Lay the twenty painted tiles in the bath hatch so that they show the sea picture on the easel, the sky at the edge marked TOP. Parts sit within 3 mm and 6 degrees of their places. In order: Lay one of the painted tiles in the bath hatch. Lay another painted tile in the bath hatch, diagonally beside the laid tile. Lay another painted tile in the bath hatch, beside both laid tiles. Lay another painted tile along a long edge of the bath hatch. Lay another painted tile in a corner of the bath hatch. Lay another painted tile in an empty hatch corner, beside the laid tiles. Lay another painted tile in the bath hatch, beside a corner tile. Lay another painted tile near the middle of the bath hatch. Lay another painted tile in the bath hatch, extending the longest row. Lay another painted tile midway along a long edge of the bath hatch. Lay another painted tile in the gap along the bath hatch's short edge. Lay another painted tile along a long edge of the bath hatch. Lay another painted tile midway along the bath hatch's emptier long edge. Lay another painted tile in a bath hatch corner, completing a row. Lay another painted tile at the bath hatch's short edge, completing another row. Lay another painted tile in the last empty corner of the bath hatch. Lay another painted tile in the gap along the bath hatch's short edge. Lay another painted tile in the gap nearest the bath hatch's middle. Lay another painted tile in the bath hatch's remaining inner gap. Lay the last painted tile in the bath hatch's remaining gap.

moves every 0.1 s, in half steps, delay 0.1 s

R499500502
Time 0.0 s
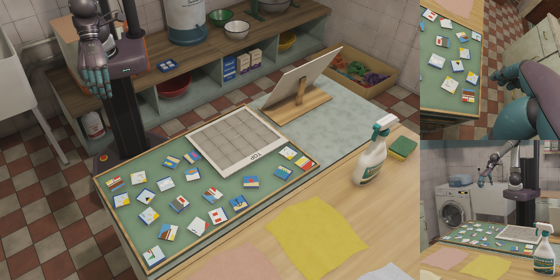C545 R411657475500600500523500403096t515488623i521606624m504606625r487607622l472604602e373573578

B503502504
B511509514
B523518529
B533527542
R506502495 B540534551
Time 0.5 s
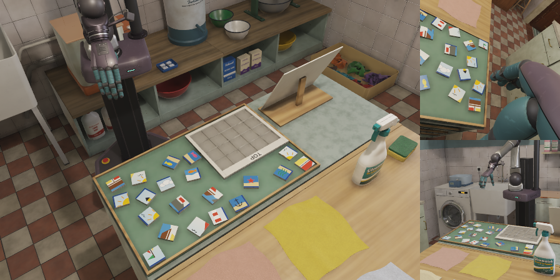C545 R428657472500600500530500405096t515488623i521606624m504606625r487607622l472604602e382573571

B545538557
B546539560
B545538559
B541535554
B534529546
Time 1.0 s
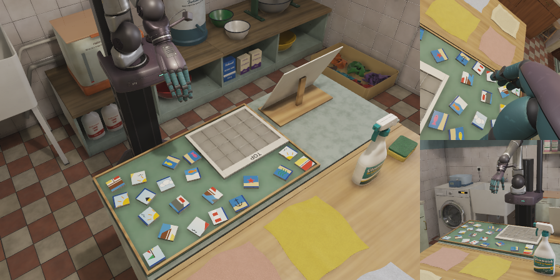C545 R480657468500600500550500413096t515488623i521606624m504606625r487607622l472604602e412573556

B525521534
B515512521
hold
hold
hold
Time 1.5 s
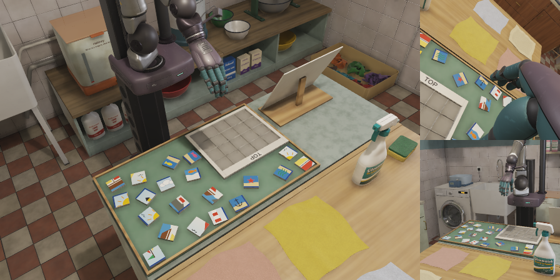C545 R494657470500600500556500417096t515488623i521606624m504606625r487607622l472604602e421573553

hold
hold
hold
hold
hold
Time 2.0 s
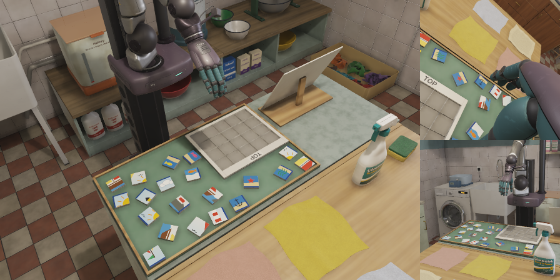C545 R495657470500600500556500417096t515488623i521606624m504606625r487607622l472604602e422573553

hold
Rr500497501
Ri501500500m501500500r500476499l501488505
Ri502500500m502500500r501442481l505457504
Rr502439455l507437481
Ri502500500r502461450l505449457
Rr501488466l503476457
